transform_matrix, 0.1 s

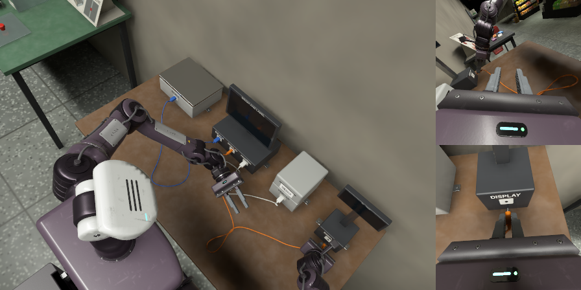R 616 -326 855, 70 0 -71, 0 -100 0, 11. L 468 -33 939, -20 -96 -18, -82 27 -51, 30. Base. Camera 39 -243 2069, 41 34 -85, 73 -68 8
right matrix: 0.710 0.000 0.704 0.616 -0.001 -1.000 0.001 -0.326 0.704 -0.002 -0.710 0.855; gripper: 0.011
left matrix: -0.536 -0.820 -0.201 0.468 -0.047 0.267 -0.962 -0.033 0.843 -0.506 -0.182 0.939; gripper: 0.030
base: 0.000 0.000 0.000

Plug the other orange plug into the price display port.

right matrix: 0.710 0.000 0.704 0.619 -0.001 -1.000 0.002 -0.326 0.704 -0.002 -0.710 0.856; gripper: 0.000
left matrix: -0.536 -0.820 -0.201 0.468 -0.048 0.268 -0.962 -0.034 0.843 -0.506 -0.183 0.939
